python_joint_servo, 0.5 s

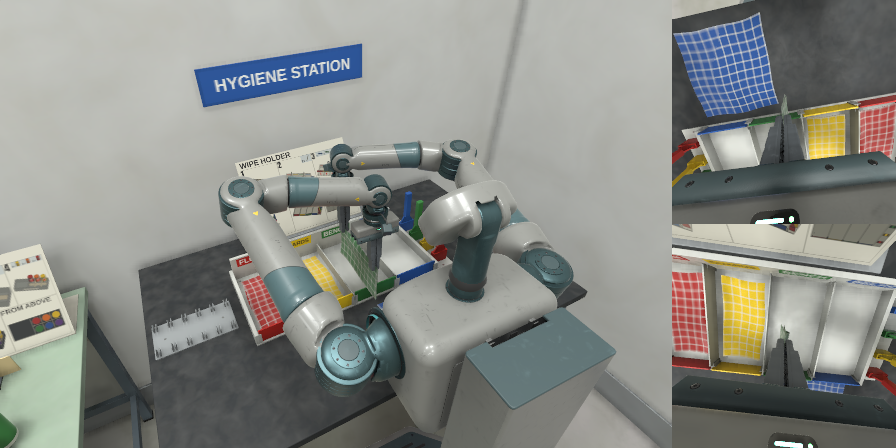R joints 102 16 -93 85 -79 91 69, 638 -22 190, 0 0 -100, 1 -100 0, 2. L joints 109 14 -94 119 -74 82 -76, 431 -23 190, 0 0 -100, 0 100 0, 3. Torso joints 666. Base. Camera -309 405 982, 74 -31 -60, -41 -91 -4
right.servo_j([1.781, 0.275, -1.631, 1.489, -1.373, 1.584, 1.197])
right.gripper.move(0.002)
left.servo_j([1.899, 0.245, -1.639, 2.082, -1.289, 1.426, -1.335])
left.gripper.move(0.003)
torso.move(0.666)
base.move(0.000, 0.000, 0.000)

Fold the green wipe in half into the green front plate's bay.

right.servo_j([1.782, 0.275, -1.630, 1.491, -1.373, 1.584, 1.200])
right.gripper.move(0.004)
left.servo_j([1.900, 0.247, -1.638, 2.085, -1.289, 1.425, -1.333])
left.gripper.move(0.004)
base.move(0.054, -0.104, 0.014)
